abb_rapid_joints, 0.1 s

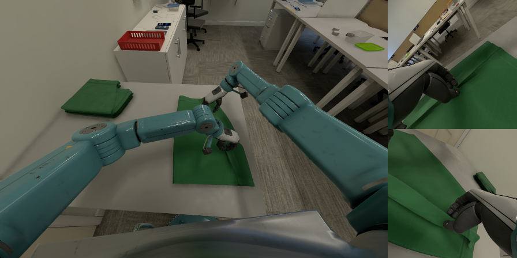R joints 79 8 -49 19 86 -81 -93, 619 -143 29, 0 0 -100, -7 100 0, 17, tips 15 30 124, 21 62 125, 4 62 125. L joints 71 0 -86 83 65 -53 -6, 402 -165 24, 0 0 -100, -6 100 0, 7, tips 16 -39 122, 21 -58 123, 4 -63 124. Torso joints 258. Base. Head -6 54. Camera 161 -7 522, 58 -6 -81, -10 -100 0
T_ROB_R: MoveAbsJ [78.6,7.7,-49.4,19.3,85.9,-81.5,-92.9], vmax, fine, tool0;
T_ROB_R: g_MoveTo 17.0;
T_ROB_R: Set_thumb [15.2,30.0,124.2];
T_ROB_R: Set_index [20.9,61.9,125.1];
T_ROB_R: Set_middle [4.1,62.2,125.2];
T_ROB_L: MoveAbsJ [71.0,-0.1,-85.9,82.5,65.1,-53.2,-6.4], vmax, fine, tool0;
T_ROB_L: g_MoveTo 6.9;
T_ROB_L: Set_thumb [16.3,-38.7,121.6];
T_ROB_L: Set_index [21.1,-58.2,123.3];
T_ROB_L: Set_middle [4.1,-63.1,123.8];
Set_torso [257.6];
Set_base [0.0,0.0,0.0];
Set_head [-5.7,54.3];

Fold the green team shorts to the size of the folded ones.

T_ROB_R: MoveAbsJ [78.8,7.7,-49.3,18.8,85.8,-81.6,-93.3], vmax, fine, tool0;
T_ROB_R: g_MoveTo 9.8;
T_ROB_R: Set_thumb [15.1,33.2,124.3];
T_ROB_R: Set_index [20.9,57.9,125.1];
T_ROB_R: Set_middle [4.1,57.9,125.1];
T_ROB_L: MoveAbsJ [71.0,-0.6,-85.9,81.9,65.1,-53.1,-6.5], vmax, fine, tool0;
T_ROB_L: g_MoveTo 11.5;
T_ROB_L: Set_thumb [15.1,-34.4,124.5];
T_ROB_L: Set_index [21.1,-59.7,125.2];
T_ROB_L: Set_middle [4.1,-60.4,125.1];
Set_base [0.0,-0.1,0.0];
